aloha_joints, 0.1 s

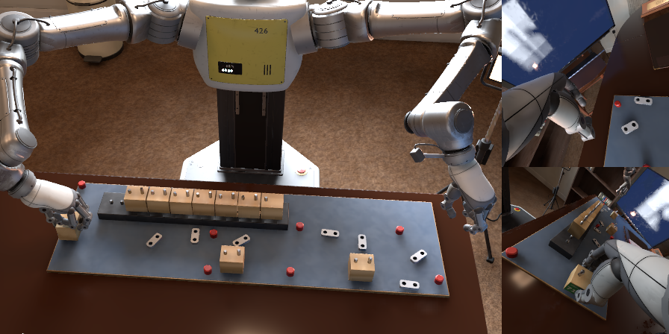R joints 87 74 -88 81 141 -71 -78, 641 -373 52, 0 0 -100, -3 100 0, 39, tips 14 21 134, 25 77 135, 7 77 135, -11 43 71. L joints 105 91 -111 113 66 -67 89, 641 500 136, 0 0 -100, -77 -64 0, 14, tips 16 -29 122, 18 -72 124, 7 -47 80, -11 -43 72. Torso joints 502. Base. Camera 1442 102 1116, -69 -5 -72, -7 100 1
[1.834, 1.584, -1.936, 1.968, 1.149, -1.163, 1.561, 0.13, 0.016, -0.029, 0.122, 0.018, -0.072, 0.124, 0.007, -0.047, 0.080, -0.011, -0.043, 0.072, 1.513, 1.294, -1.543, 1.408, 2.456, -1.236, -1.364, 0.38, 0.014, 0.021, 0.134, 0.025, 0.077, 0.135, 0.007, 0.077, 0.135, -0.011, 0.043, 0.071, 0.502, 0.000, 0.000, 0.000]

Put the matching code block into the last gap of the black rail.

[1.835, 1.586, -1.936, 1.970, 1.149, -1.163, 1.561, 0.13, 0.016, -0.029, 0.122, 0.017, -0.072, 0.124, 0.007, -0.047, 0.081, -0.011, -0.044, 0.071, 1.559, 1.368, -1.565, 1.539, 2.428, -1.116, -1.171, 0.22, 0.019, 0.065, 0.117, 0.023, 0.054, 0.128, 0.006, 0.057, 0.127, -0.011, 0.043, 0.068, 0.502, 0.000, 0.000, 0.000]
